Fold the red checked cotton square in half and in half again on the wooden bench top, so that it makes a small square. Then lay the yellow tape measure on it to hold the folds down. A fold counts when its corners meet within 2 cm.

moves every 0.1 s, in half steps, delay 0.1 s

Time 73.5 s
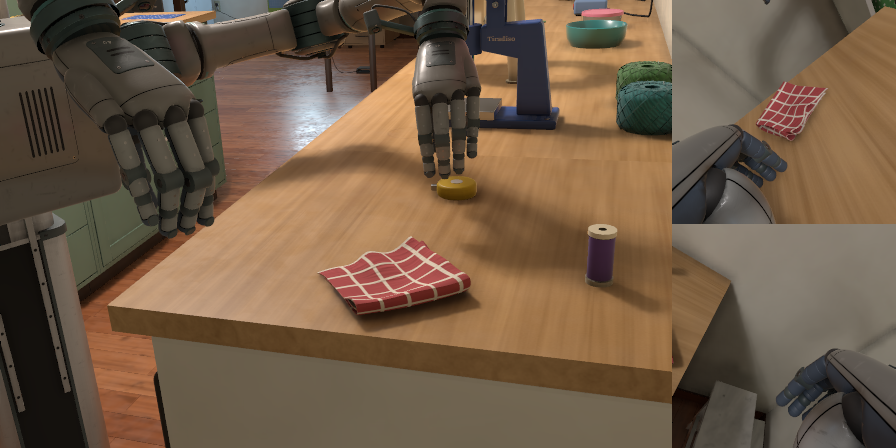C522 R466549390500600500577500436046t515517622i521578623m504578623r487578620l473580607e359500409 L527567474505600502509497600076t514498622i521408622m504407623r488407619l472407603e488539569

L519512542497472505500
L529520564498478503500
L529524561499484502500
L522522546499486502500
L512514525
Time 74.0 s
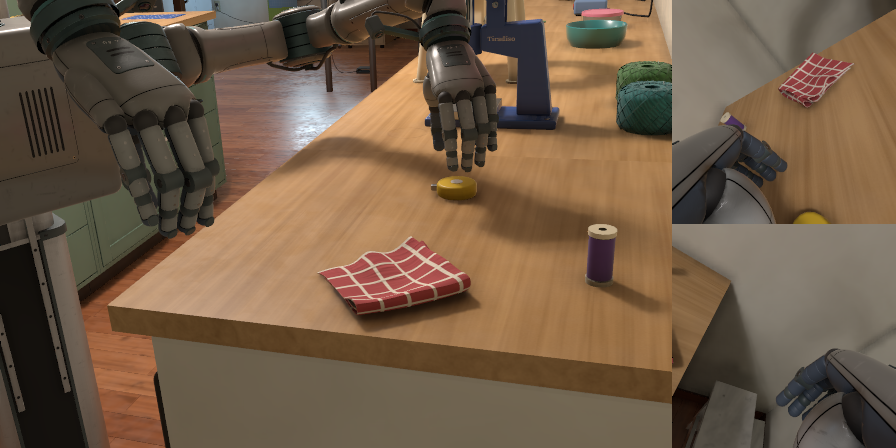C522 R467549390500600500577500436046t515517622i521578623m504578623r487578620l473580607e359500409 L533571487501600500485500599076t515498622i521408622m504407623r488407619l472407603e483546577

hold
hold
hold
L500514500
L501528498
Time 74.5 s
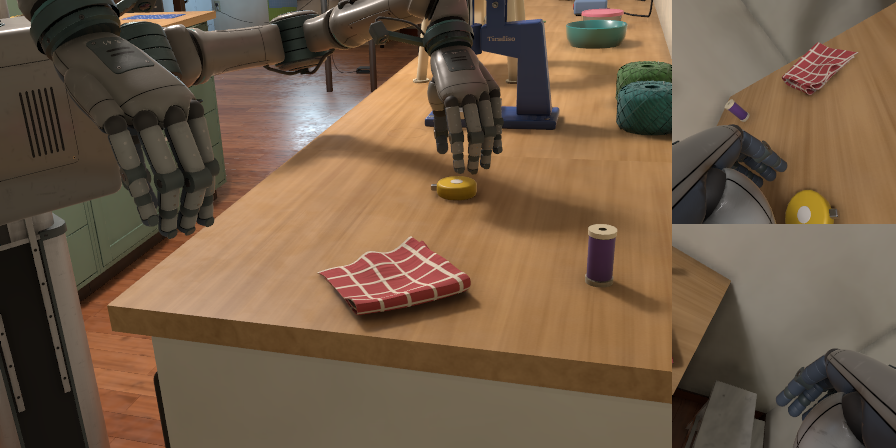C522 R466549390500600500577500436046t515517622i521578623m504578623r487578620l473580607e359500409 L534573490501600500482500598076t515498622i521408622m504407623r488407619l472407603e481547579

L501534498
L500534500
L499530502
L500520500
L500510500
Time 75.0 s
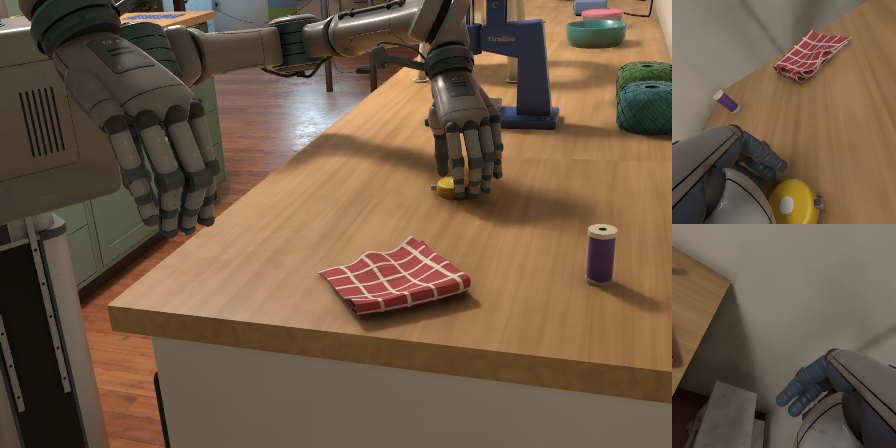C522 R467549390500600500577500436046t515517622i521578623m504578623r487578620l473580607e359500409 L534581490500600500482500598076t515498622i521408622m504407623r488407619l472407603e480548580

L500504500
hold
Lt500494500i500512501m500505500r500507500l500505502
Lt500488500i500517501m500511500r500513500l500510503
Li500510501m500511500r500513500l500510503
Lt500491500i500505500m500512500r500511500l501510502
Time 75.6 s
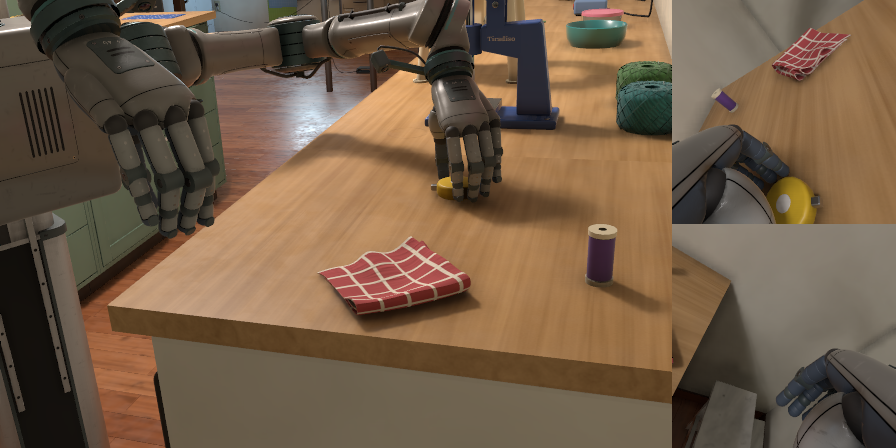C522 R467549390500600500577500436046t515517622i521578623m504578623r487578620l473580607e359500409 L534582490500600500482500598064t515493622i521417623m504411623r488413619l472412605e480548580

Lt500495500i500503500m500505500r500505500l501507502
Lt500495500m500506500r500503500l500501500
Lt501500500i500501500m500501500r500505500l500505501
Lt501490498i500508499m500505499
Lt503474493i499517498m500509498
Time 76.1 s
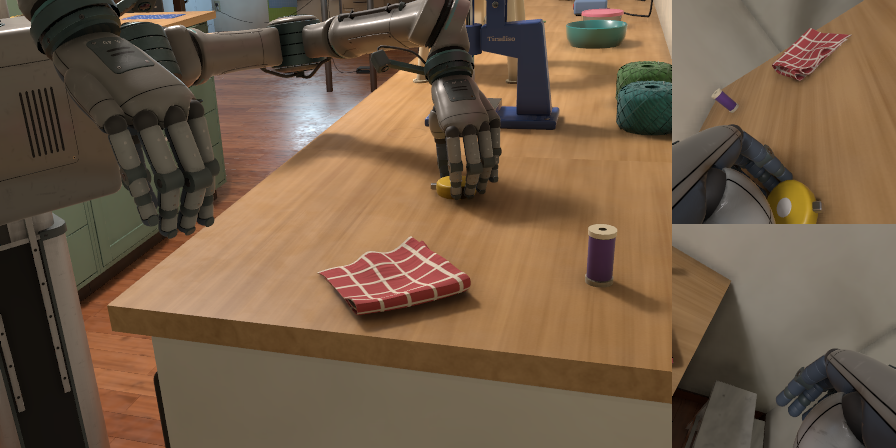C522 R467549390500600500577500436046t515517622i521578623m504578623r487578620l473580607e359500409 L534582490500600500482500598048t515485623i521423623m504422623r488424619l472421607e480548580

Lt503468490i499519497m500511497
L500498500t502475493i499516498m500509498
L500480500i500519497m501513498r500506500l500506500
L500460500t500483496i500515498m501511498
L498448499t500488497i500512498m501509498
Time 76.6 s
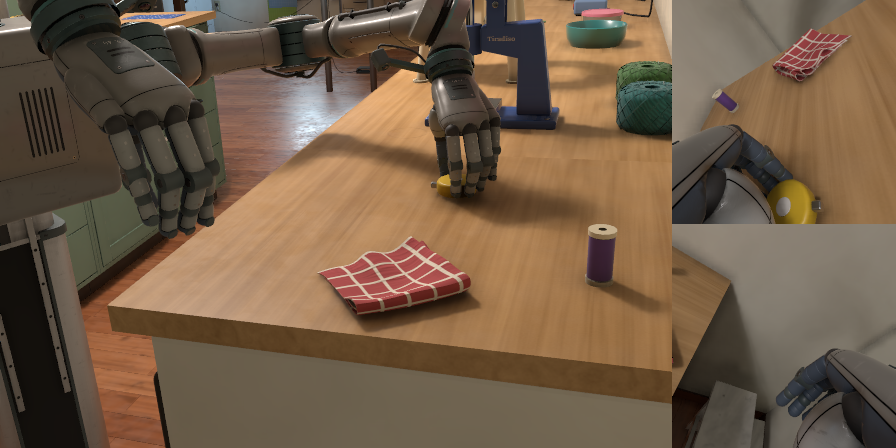C522 R467549390500600500577500436046t515517622i521578623m504578623r487578620l473580607e359500409 L534580490500600500482500598044t515482622i521424623m504423623r488429619l472427608e480548580

L498448499t500491498i499509499m500507498
L500468500t500493499i499506499m500506499
L502488501t500495499i499505499m500505499
Lt500496499
Lt500497499i500504500m500504499
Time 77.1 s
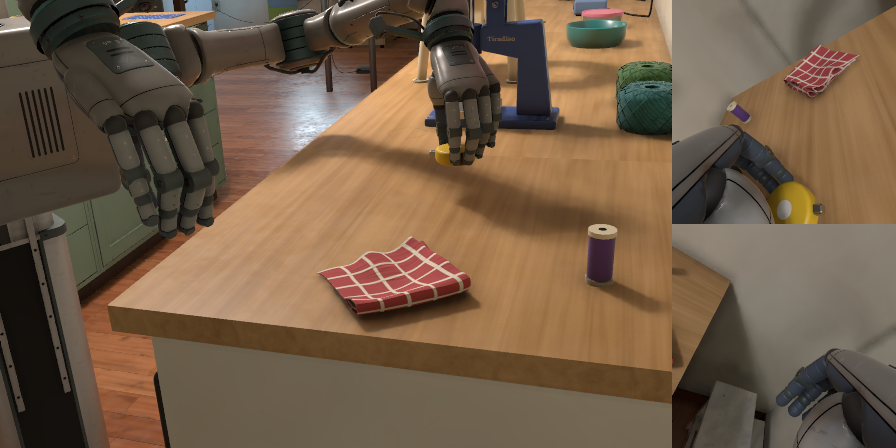C522 R466549390500600500577500436046t515517622i521578623m504578623r487578620l473580607e359500409 L534571490501600500482500598045t515485622i521426623m504425623r488433619l472432608e482547579

L498500496
L491494477t499496499
L483490454
L475486430t499497499
L469488414t499498500i500503500
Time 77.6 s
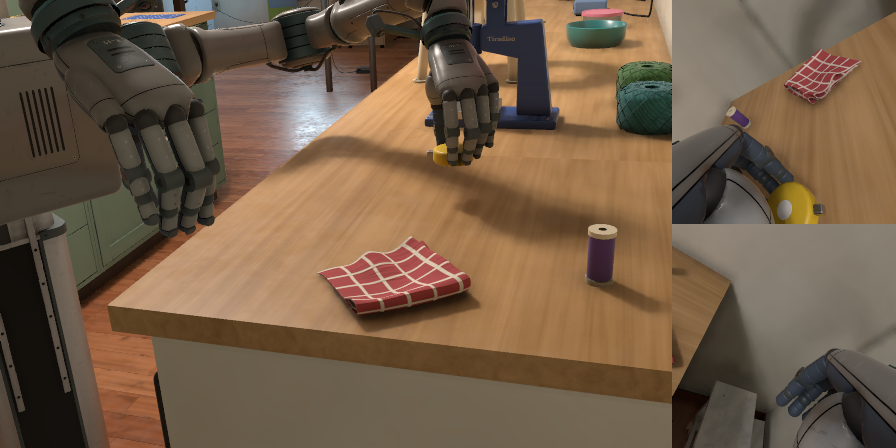C522 R467549390500600500577500436046t515517622i521578623m504578623r487578620l473580607e359500409 L532569485500600500482500598045t515486622i521426623m504425623r488433619l472432608e483545577

L468492401
L470498395
L471502393t500498499e532470432
L471502393e529476425
L470502392499500502500
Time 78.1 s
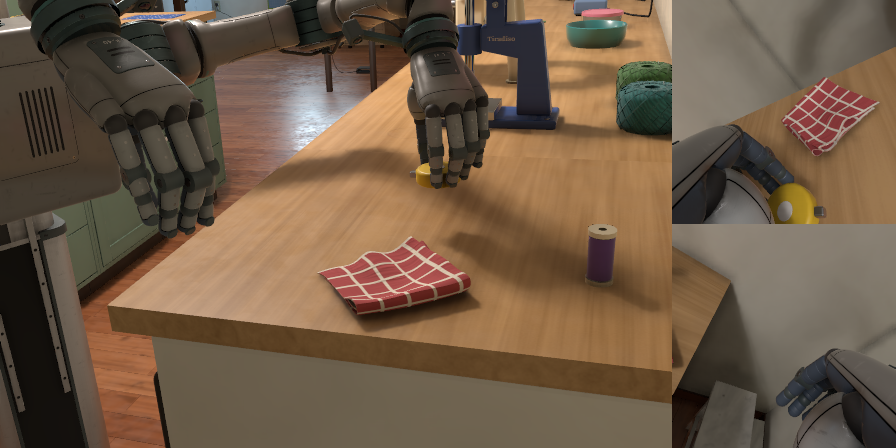C522 R467548390500600500577500436046t515517622i521578623m504578623r487578620l473580607e359499409 L525568459501600500482500598046t514487623i521426623m504425623r488433619l472432608e492536561

L469502394t500496500
L468506405t500491499i499505500
L465510420t500488498i499505499
L463516448t500491498
L465520474t500494499i500504499
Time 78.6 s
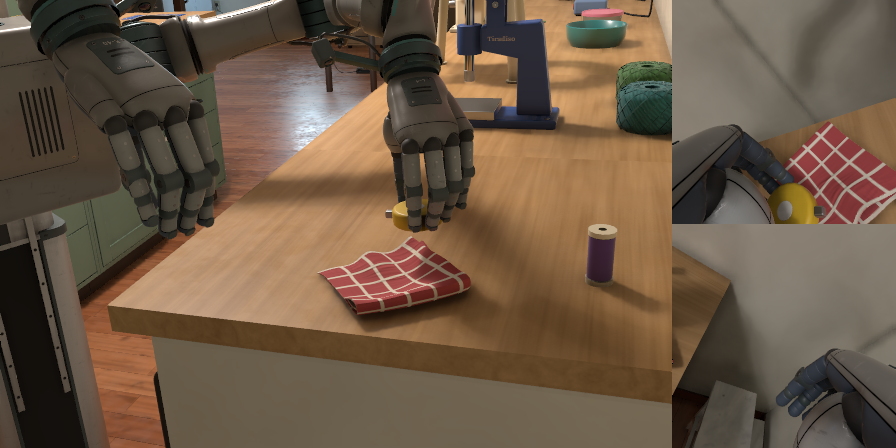C522 R466549390500600500577500436046t515517622i521578623m504578623r487578620l473580607e359500409 L516569432500600501482499598045t515486622i521426624m504425623r488433619l472431608e496529540

L477514491t500496500i500504500
Lt500497500i500503500m501503500
Lt500497500m501504500
Lt500497499
L502500501t500497499m500503499
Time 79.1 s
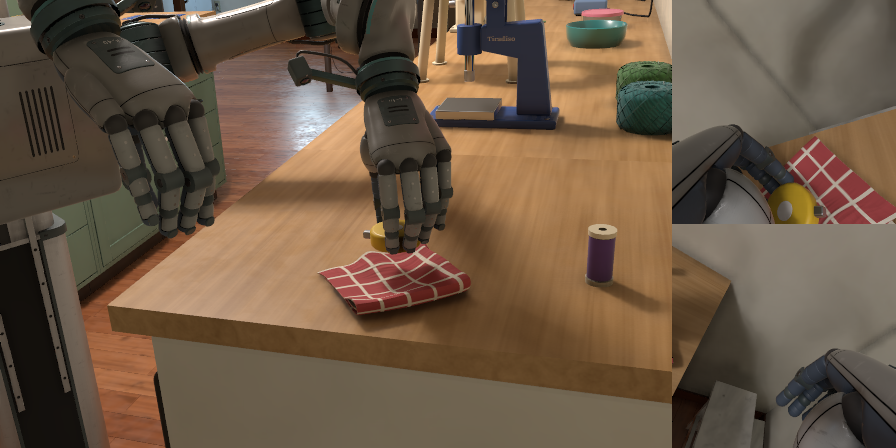C522 R467549390500600500577500436046t515517622i521578623m504578623r487578620l473580607e359500409 L511572429500600500482500598046t515487623i521426623m504425624r488433619l472431608e497529538

L509504501500494500500t500498499
L516508499500490500500
L518512498500492500500
L516518499t500494499i500503499
L511520498t500489498i500505499m500504499
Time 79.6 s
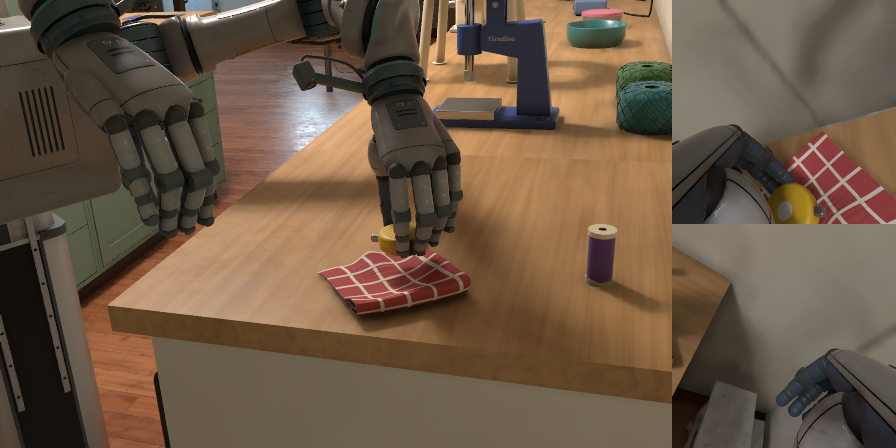C522 R467549390500600500577500436046t515517622i521578623m504578623r487578620l473580607e359500409 L514573428500600500477500597046t515487622i521426623m504425623r488433619l472431608e497529538

L504518498t500486498i500506499e502512497
L498516499
L497514501t500490498
L500506500t500491499i499505500
L500502500t500493499
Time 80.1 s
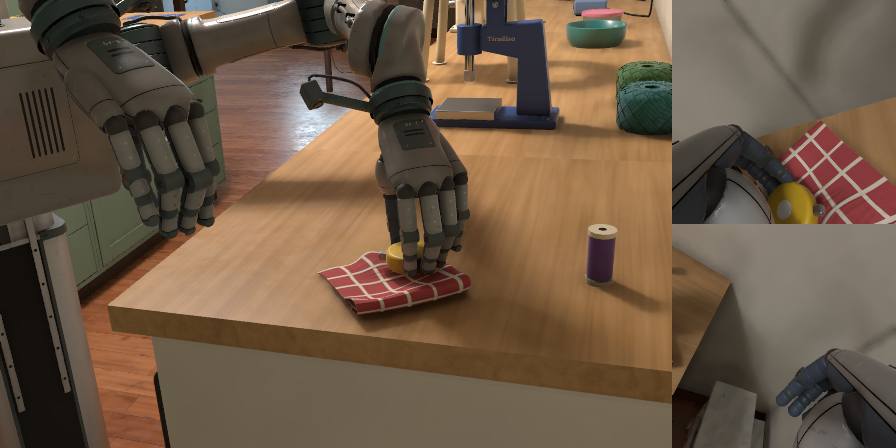C522 R467549390500600500577500436046t515517622i521578623m504578623r487578620l473580607e359500409 L515578428500600500477500597045t515485622i521426623m504425623r488433619l472431608e497531538

Lt499494499m500504499
Lt499496499i500504499
L500502500t499497500i500503500
L500504500t499498500m501503500
L497508501
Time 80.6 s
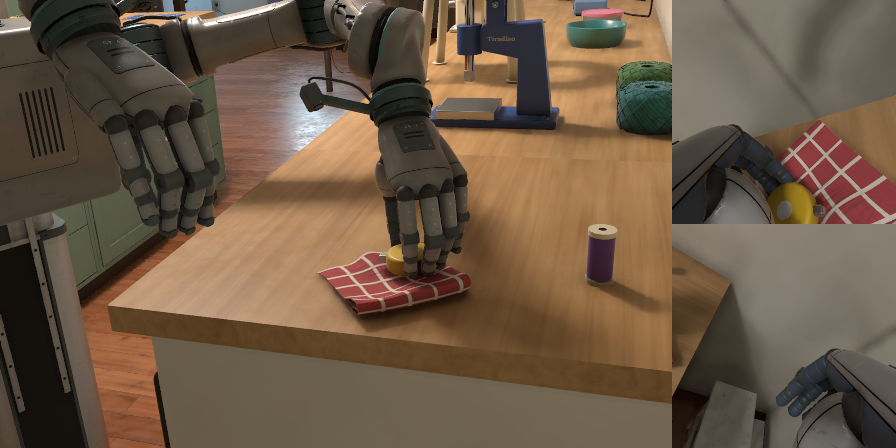C522 R467549390500600500577500436046t515517622i521578623m504578623r487578620l473580607e359500409 L515579428500600500477500597046t515486622i521426623m504425623r488433619l472431608e497531538

L499510502t500497499
L499510502t500498499m500503499
hold
L502504501
Lt500497500i500504500m500504500r500501500l500501500
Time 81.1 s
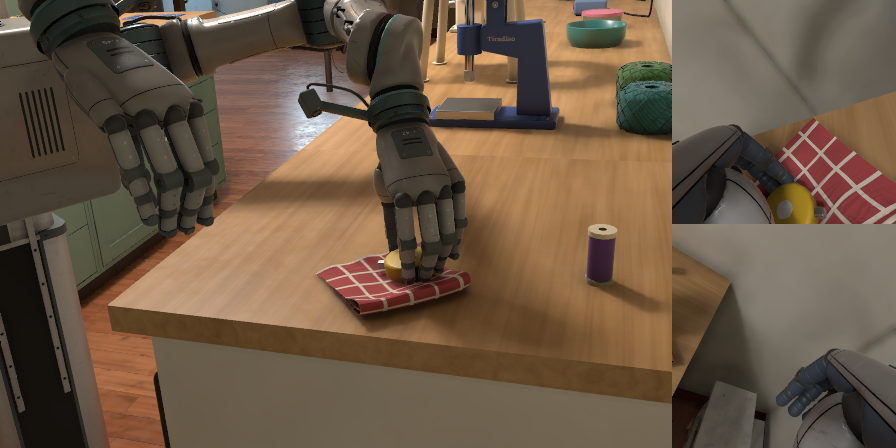C522 R466549390500600500577500436046t515517622i521578623m504578623r487578620l473580607e359500409 L514580428500600500477500597046t515486622i521426623m504425623r488433619l472431608e497532538

Lt500494499i500505499m500505499
Lt500493499i500506499
Lm500506499r500502500l500502500
Lt500494499
Lt500495499m500505499
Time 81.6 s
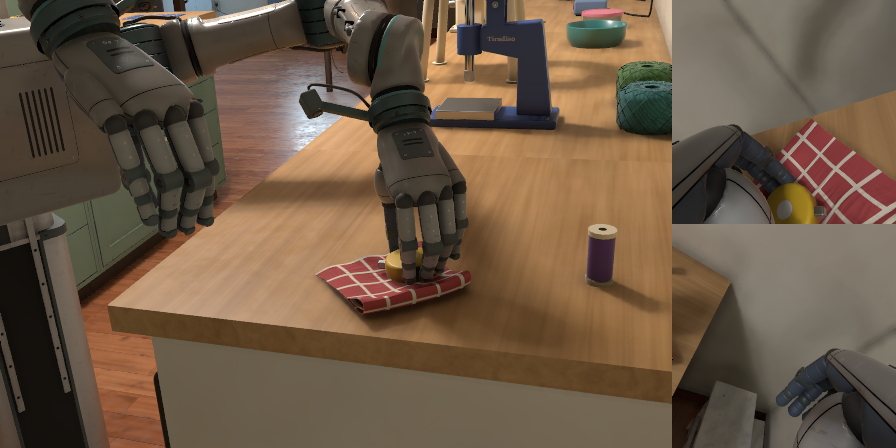C522 R466549390500600500577500436046t515517622i521578623m504578623r487578620l473580607e359500409 L514580428500600500477500597045t515486622i521427623m504425623r488434619l472432608e497532538

Li500504499r500501500
R503504509503498499500 Lt500496499
R510512528508494496500 Li500504500
R517524550515490493500
R523532566520486492500
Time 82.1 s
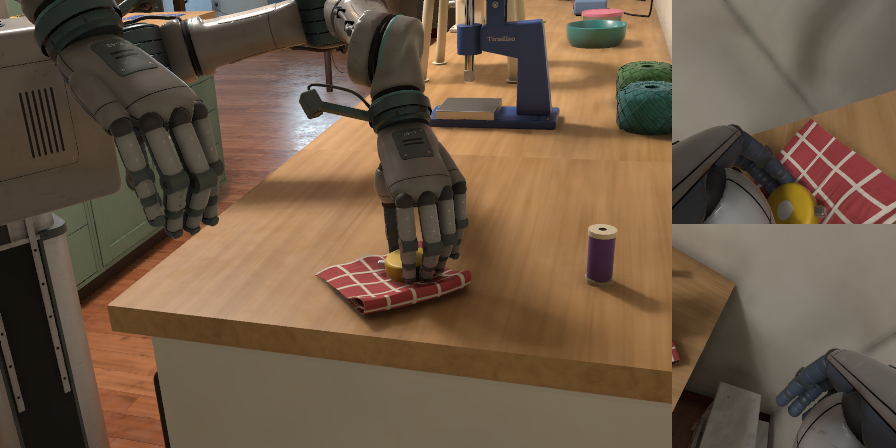C522 R467550393501600503578501438046t515517622i521578623m504578623r487578620l473580607e359501409 L514580428500600500477500597045t516486622i521427623m504426624r488435620l472434608e497532538

R526538579523484491500
R526540583524484493500
R526540586526484491500
R527538584526484491500
R528538580527482489500
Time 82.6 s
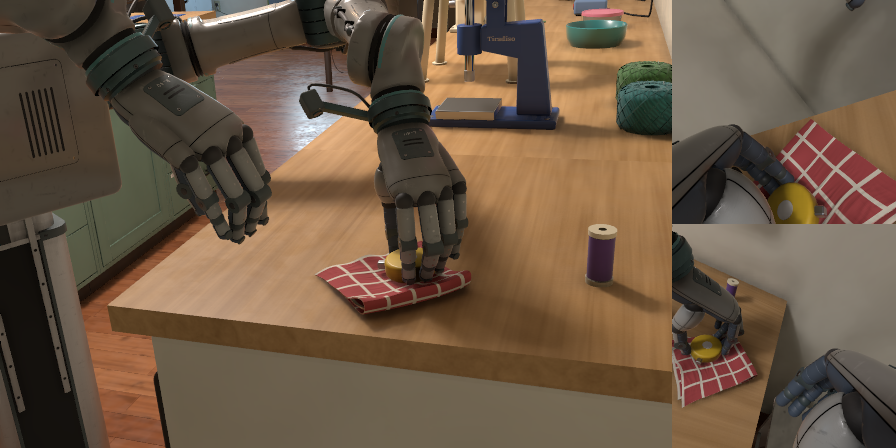C522 R474559415506597524586506450046t515517622i521578623m504578623r487578620l473580607e362507405 L514580428500600500477500597045t516486622i522427623m504426624r488435620l472434608e497532538

R525536570527482489500
R527536560523486491500
R539540549
R547542537504498498500
R546536522
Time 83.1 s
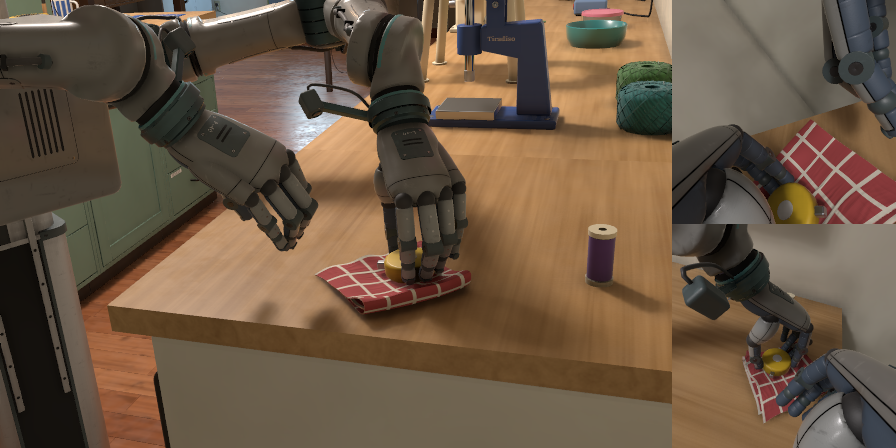C522 R481568432509590543592509463046t515517622i521578623m504578623r487578620l473580607e369517402 L514580428500600500477500597045t516486622i522427623m504426624r488435620l472434608e497532538

R532522507
R513510502
R503502499
R500500500500500500500
hold
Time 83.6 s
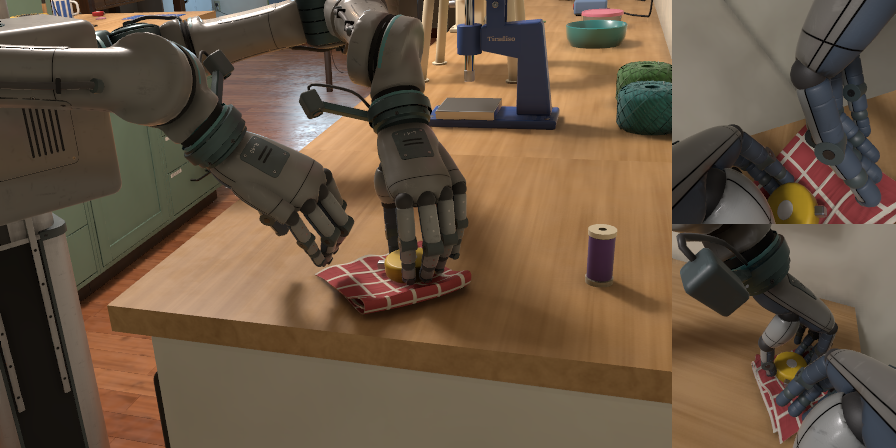C522 R489574436509590544593509463046t515517622i521578623m504578623r487578620l473580607e377520403 L514580428500600500477500597045t516486622i522427623m504426624r488435620l472434608e497532538

hold
R503510502 L500502500
R508520506 L500504500
R511526505
R511522502
R508518503
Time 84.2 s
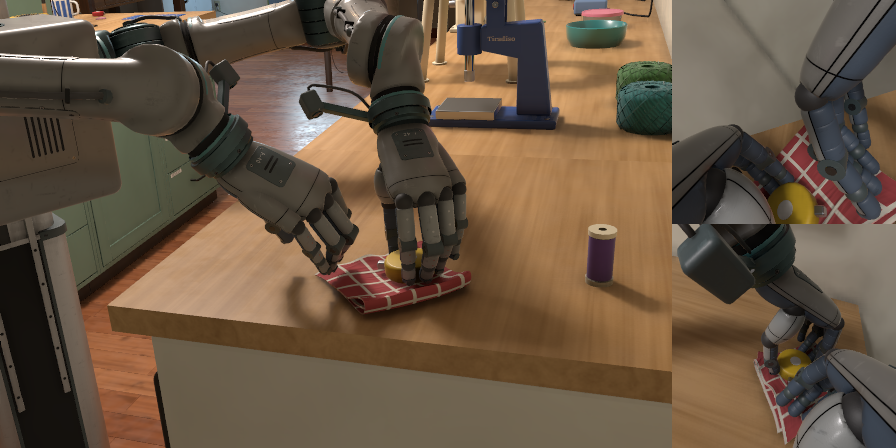C522 R490577437509590544593509463046t515517622i521578623m504578623r487578620l473580607e378522404 L514580428500600500477500597045t516486622i522427623m504426624r488435620l472434608e497532538

R504512501
R503508499
Rr500501500
Rr500502500
hold
Rr500503500
R503504502
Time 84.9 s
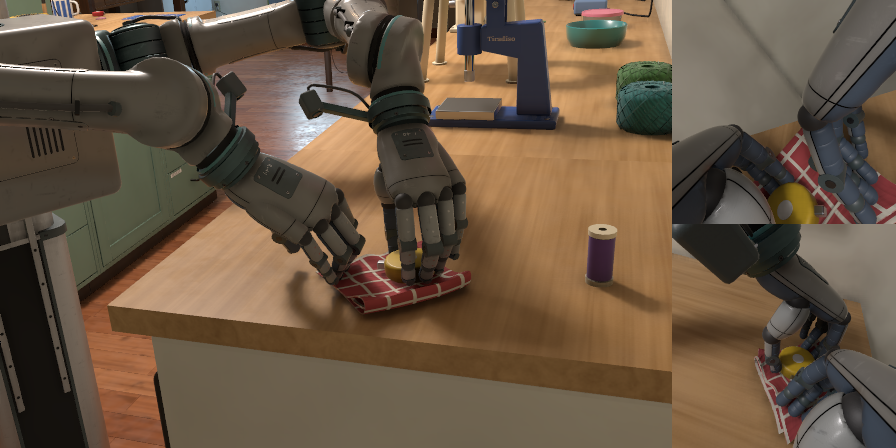C522 R491580437509590543593508463046t515517622i521578623m504578623r488577619l473580607e380523404 L514580428500600500477500597045t516486622i522427623m504426624r488435620l472434608e497532538

R506502502r499504500
R508502503
R509502504r499503501
R511502502
R511504502
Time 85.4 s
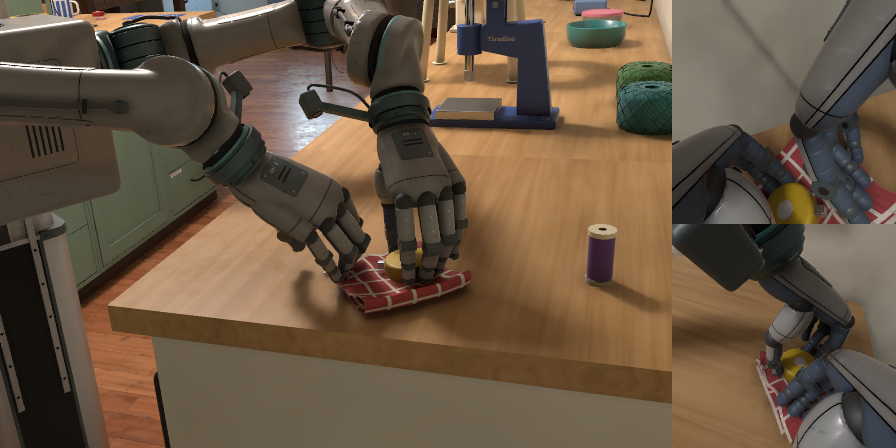C522 R493580438509590543593508463046t515517622i521578623m504578623r487578619l473580607e381523405 L514580428500600500477500597045t516486622i522427623m504426624r488435620l472434608e497532538

R508504503
R506504502r500504500
hold
Rr500505500
hold
Rr500506501
R502502501
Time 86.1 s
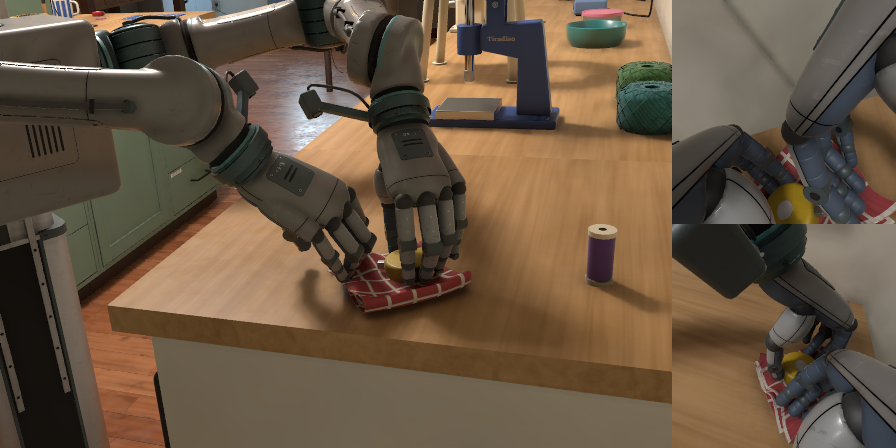C522 R494580438509590543593508463046t515517622i521578623m504578623r488577619l473580607e382523405 L514580428500600500477500597045t516486622i522427623m504426624r488435620l472434608e497532538

R502496501
R499488502
R493486500
R484488501r499500500
R479494503r500497500
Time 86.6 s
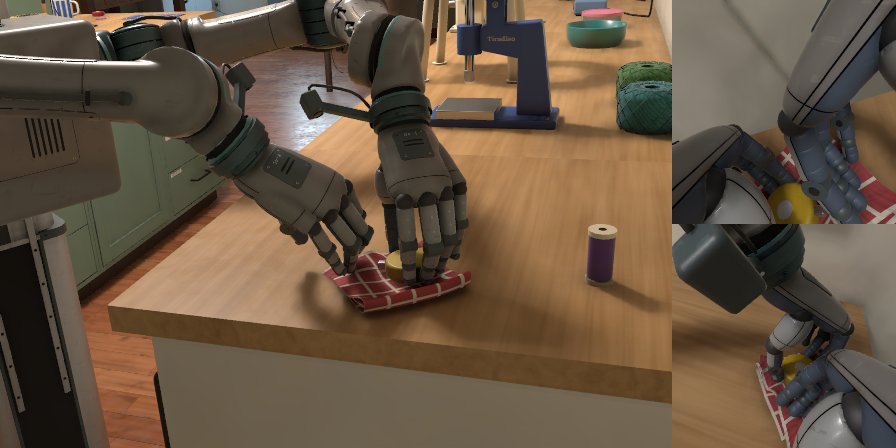C522 R493578438509590543593508463046t515517622i521578623m504578623r488583620l473580607e382522405 L515580428500600500477500597045t516486622i522427623m504426624r488435620l472434608e497532538

R479500503r500496499
R487502501
R496502499
hold
hold
R489500498491498503500
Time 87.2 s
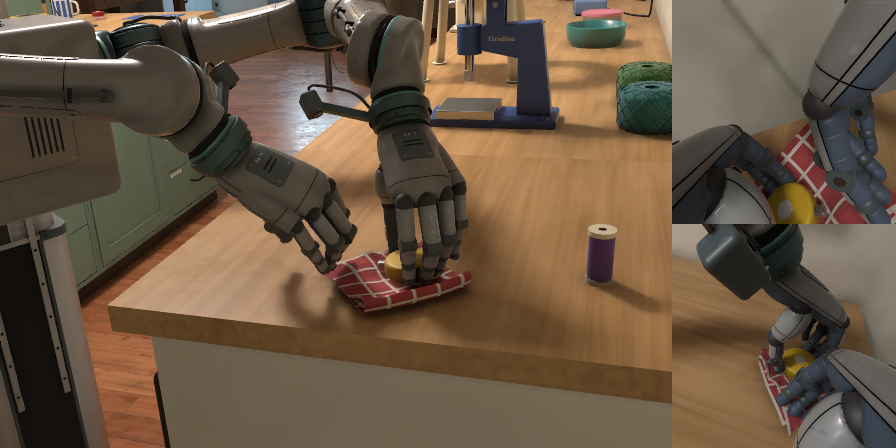C522 R489578439509590544593509463046t515517622i521578623m504578623r487579619l473580607e378521404 L514581428500600500477500597045t516486622i522427623m504426624r488435620l472434608e497532538

R476498496478494507500e494460513
R471496497473494508500e491454516
R470496499471494507500e490456518
R468500497473492508500
R468500497473492508500
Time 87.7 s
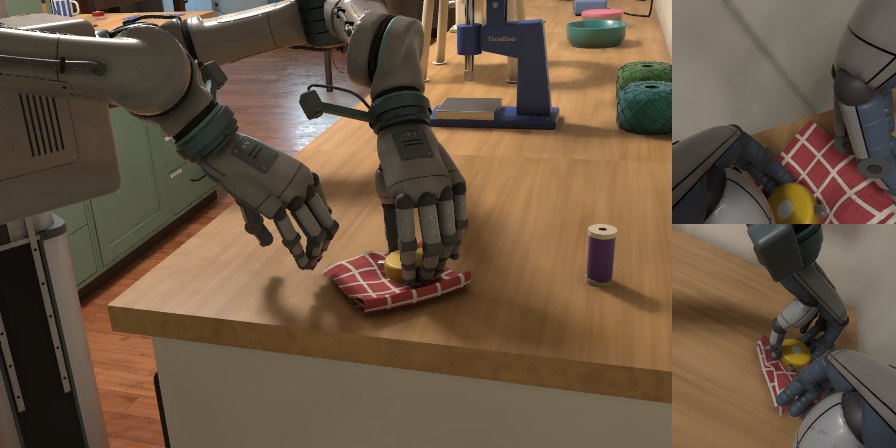C522 R484577438504595529594507465046t515517622i521578623m504578623r487579619l473580607e376513407 L514581428500600500477500597045t516486622i522427623m504426624r488435620l472434608e497531538

R471498497473494508500
R474498499476494507500
R484500499484496506500
hold
hold
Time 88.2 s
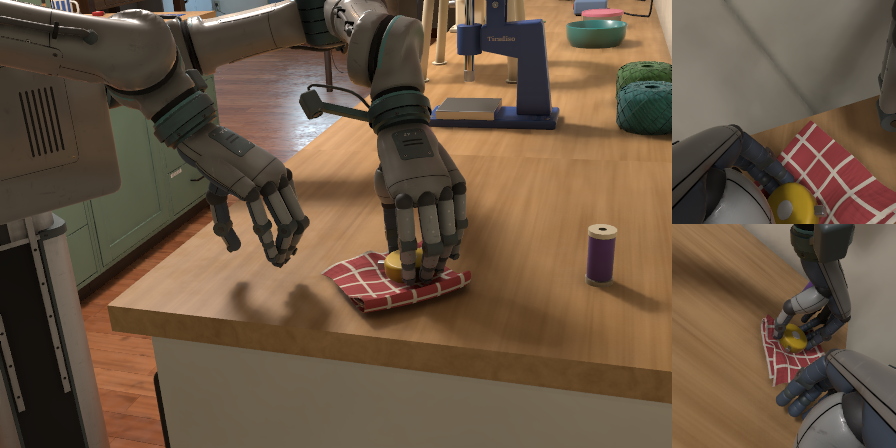C522 R476577436496600505595505470046t515517622i521578623m504578623r487579619l473580607e374504411 L514580428500600500477500597045t516486622i522427623m504426624r488435620l472434608e497531538

hold
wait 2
R502500501
R501500503
hold
hold
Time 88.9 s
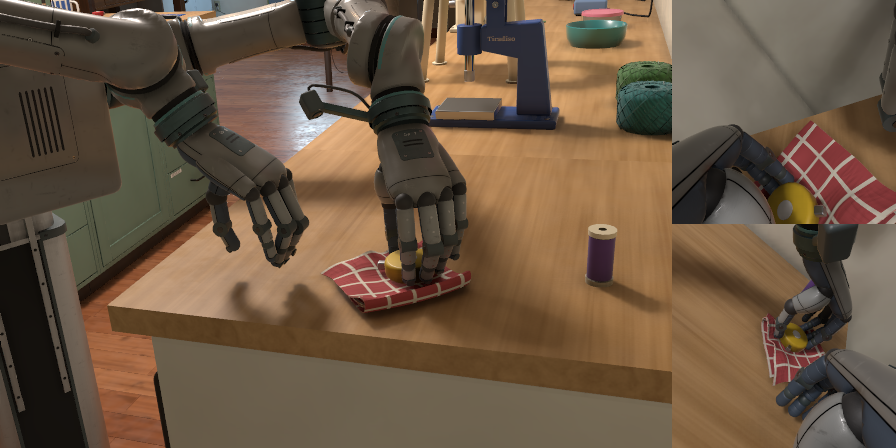C522 R476577436496600505595505470046t515517622i521578623m504578623r487579619l473580607e375504412 L514581428500600500477500597045t516486622i522427623m504426624r488435620l472434608e497531538

hold
Rt504502501i500503500m500501501
Rt527515500i501518498m500513502r500505501l500501500
Rt548537488i503542487m500538498r499521499l498505499
Rt548557471i504550477m500555486r497538493l492523491
Rt523566458i504540475m501555475r496548481l489533481
Rt494556460m501535477r496542475l491530479
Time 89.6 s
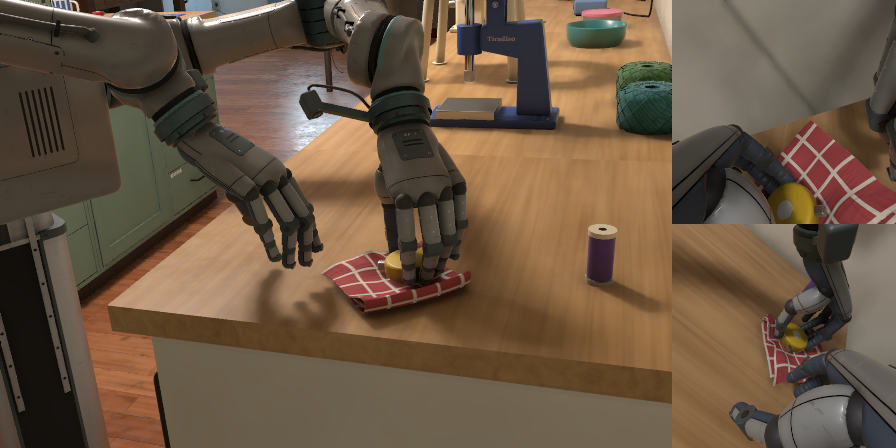C522 R476577436496600505595505470051t563549613i524617612m504613621r486599618l470588605e375504412 L514581428500600500477500597045t516486622i522427623m504426624r488435620l472434608e497531538

Rt483533477
Rt487512494i501501499m500503496r499510491l499506494
Rt496497506i501493506m500479516r500495505l499500500
Rt493489513i502487512m500427523r503455524l501483513
Rt486483516i502477517m501393491r506407509l510442516
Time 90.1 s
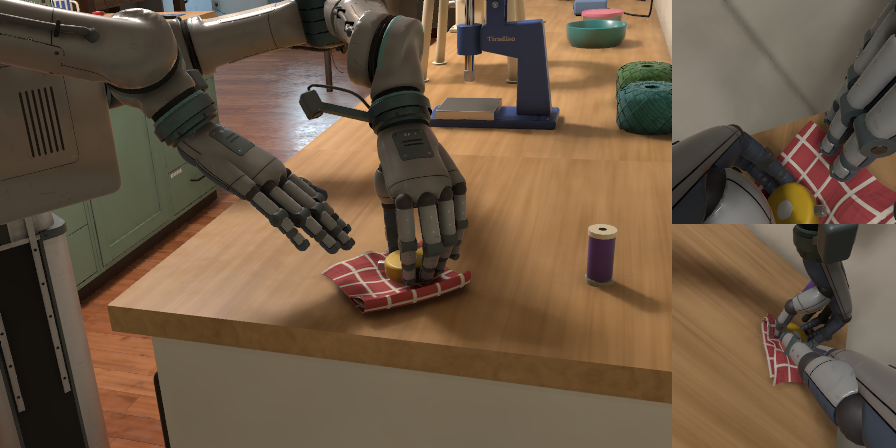C522 R476577436496600505595505470023t558602577i527636598m505644604r483639596l461617585e375504412 L514581428500600500477500597045t516486622i522427623m504426624r488435620l472434608e497531538

Rt476481513m501408463r508399471l517421492
Rt482487506i501488507m501451453r507432450l517433471
Rt490493503i500494503r504474460l513466464
Rt497497502m500496488l507491483
Rt500498501i500498501r500499497
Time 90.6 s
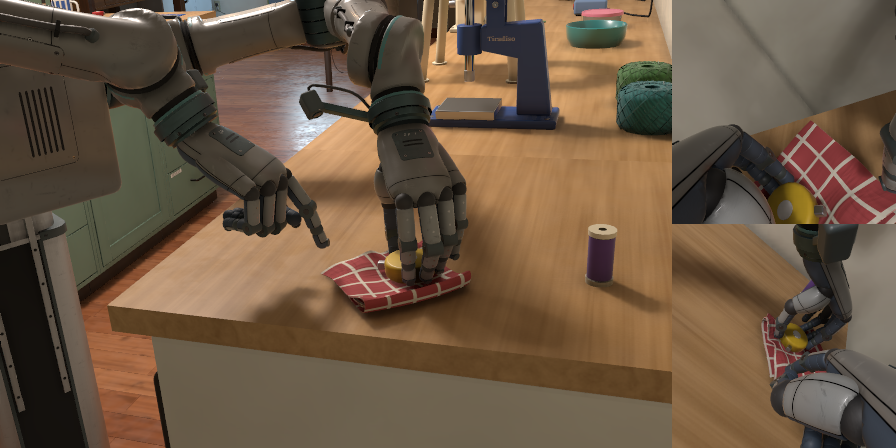C522 R476577436496600505595505470000t534580594i529612615m505530579r491527573l479531574e375504412 L514581428500600500477500597045t516486622i522427623m504426624r488435620l472434608e497531538

R503504499t500498501r500500498l501499497
R504514501t500498500m500500499r500500499
R505524503
R506526502l501500498
R504526501l501500498
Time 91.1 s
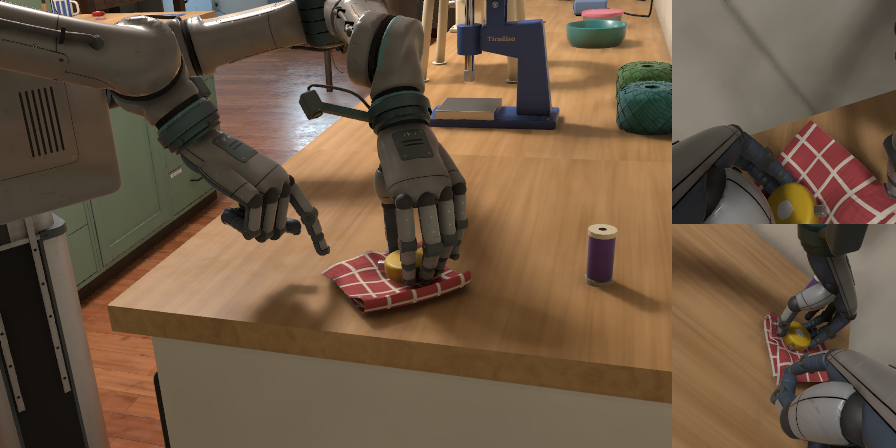C522 R476580436496600505595505470000t533578595i529610616m505529574r492526568l481528567e376505412 L514581428500600500477500597045t516486622i522427623m504426624r488435620l472434608e497531538

R502522501
R502516501
R506506502
R508502503
R508502503
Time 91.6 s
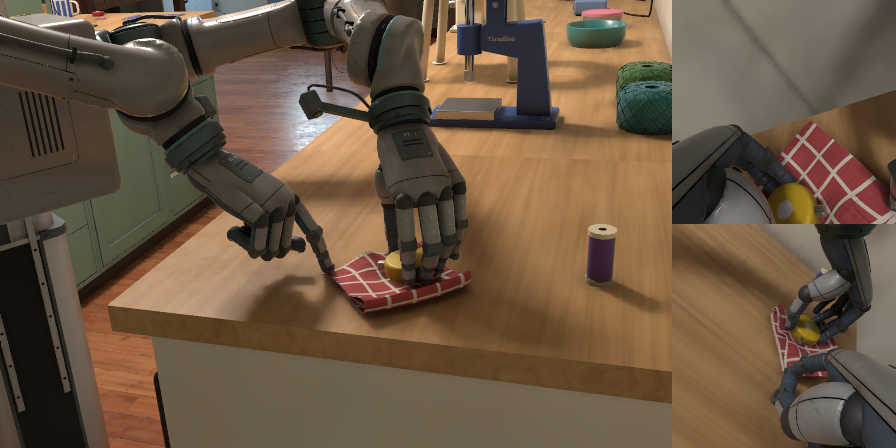C522 R477585436496600505595505470000t533578595i529610615m505529574r492526568l481528565e378507411 L514580428500600500477500597045t516486622i522427623m504426624r488435620l472434608e497531538

R508502503
R508502503
R508500503
R509500501
R507502500
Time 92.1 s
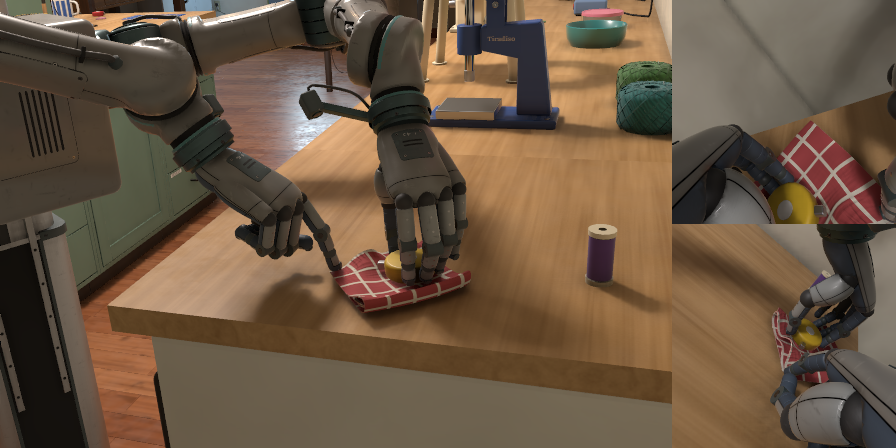C522 R479585437496600505595505470000t533578595i529610616m505529574r492526568l481528565e380507412 L514581428500600500477500597045t516486622i522427623m504426624r488435620l472434608e497531538

R506502502
R506500502
hold
hold
hold
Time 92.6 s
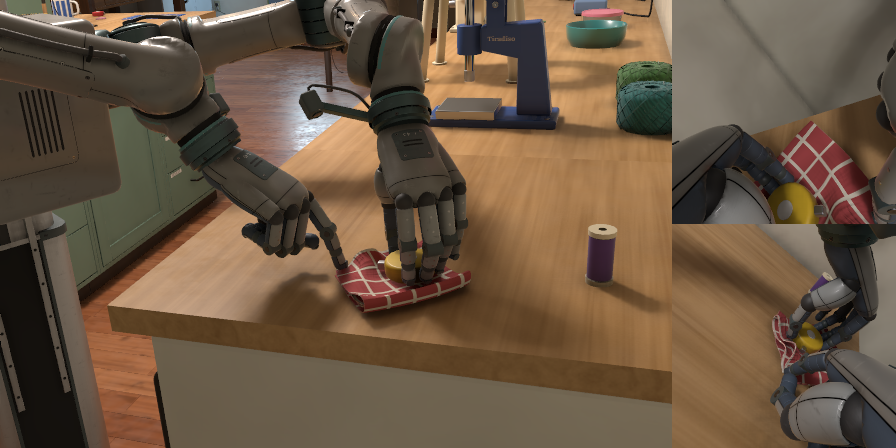C522 R481584438496600505595505470000t533578595i529610616m505529574r492526568l481528565e381508413 L514581428500600500477500597045t516486622i522427623m504426624r488435620l472434608e497531538

hold
hold
R501502498
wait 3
L500492500500502500500
L500480500500506500500
Ri500499500 L497470498500510500500
L492468497500516500500
L485476497500524500500
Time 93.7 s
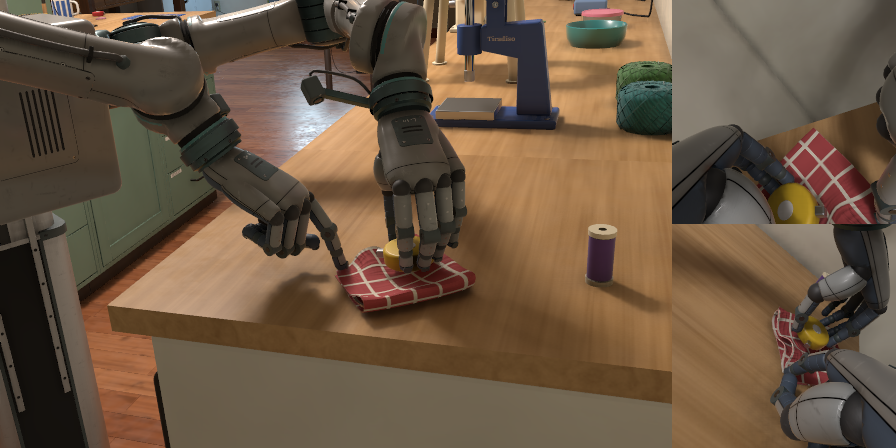C522 R481584438496600505595505470000t533578595i529610615m505529574r492526568l481528565e381508413 L514576428500600500482500598045t516486622i522427623m504426624r488435620l472434608e497531538

L482486495500530500500
L479492495500532500500
Ri500500501 L479492495500530500500
L486494495499518502500
hold
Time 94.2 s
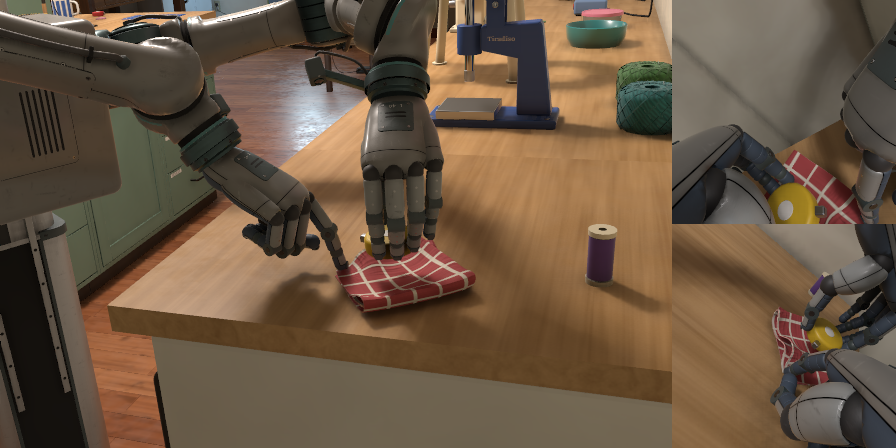C522 R481585437496600505595505470000t533578595i529610616m505529574r492526568l481528565e381508413 L509573427500600500507500600045t516486622i522427623m504426624r488435620l472434608e497531535

L500500500
Ri500501499 Le502508501
Ri500502499
Ri500501499
Ri500499500 L499500502499500497500
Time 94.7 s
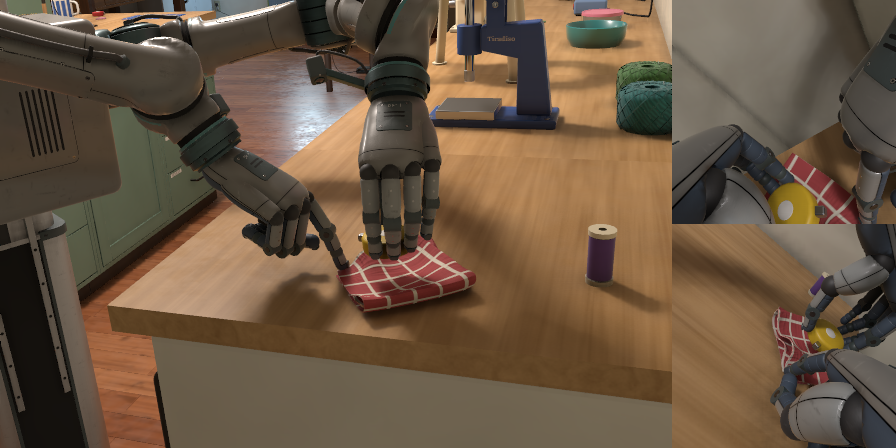C522 R481585437496600505595505470000t533578595i529612615m505529574r492526568l481528565e381508413 L509573427500600500509500600045t516486622i522427623m504426624r488435620l472434608e497532535

Ri500498500 L492502509500502490500
L485502519498504482500
L481502524497506476500
Ri500498501 L482504526497506476500
L481506524499504477500
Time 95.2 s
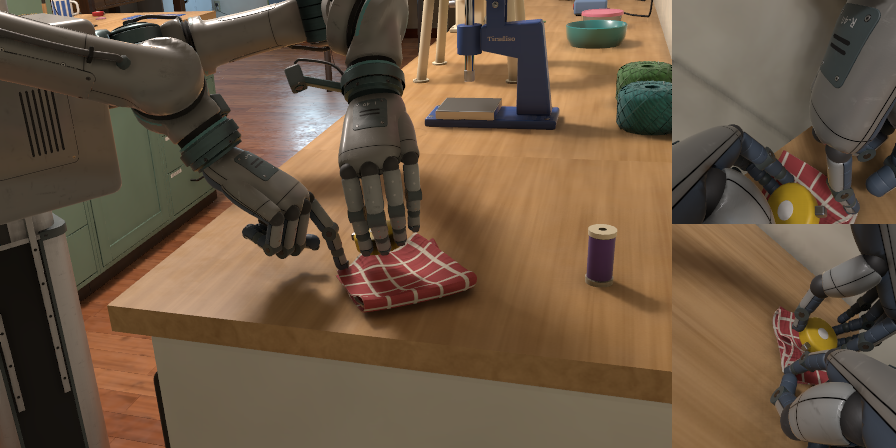C522 R481585437496600505595505470000t533578595i529611615m505529574r492526568l481528565e381508413 L506573430512599498512500599045t516486622i522427623m504426624r488435620l472434608e497531540

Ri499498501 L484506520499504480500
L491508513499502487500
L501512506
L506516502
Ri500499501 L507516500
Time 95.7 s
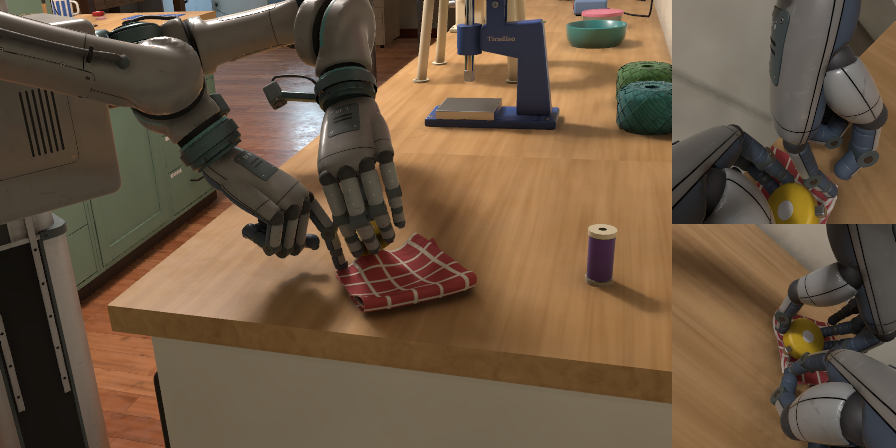C522 R481584438496600505595505470000t533578595i529610615m505529574r492526568l481528565e381508413 L504575435526597496514500599045t516486622i522427623m504426624r488435620l472434608e496532546

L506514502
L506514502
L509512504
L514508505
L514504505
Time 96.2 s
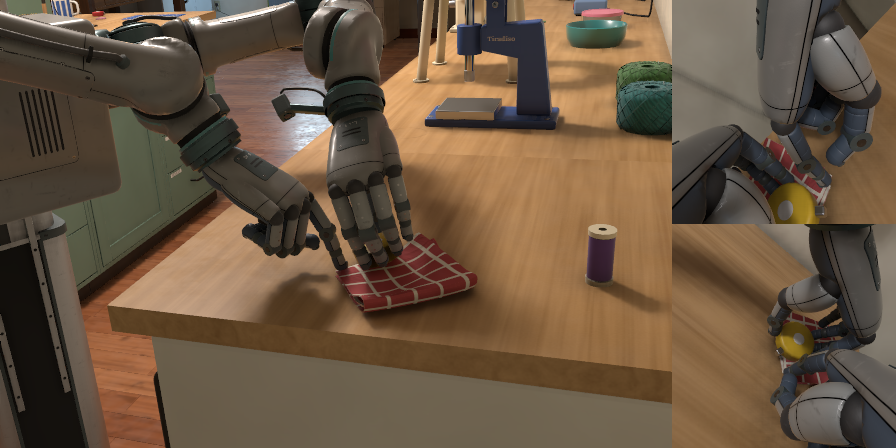C522 R481584437496600505595505470000t533578595i529610616m505529574r492526568l481528565e381508413 L506579435526597496514500599045t516486622i522427623m504426624r487435620l472434608e496533547

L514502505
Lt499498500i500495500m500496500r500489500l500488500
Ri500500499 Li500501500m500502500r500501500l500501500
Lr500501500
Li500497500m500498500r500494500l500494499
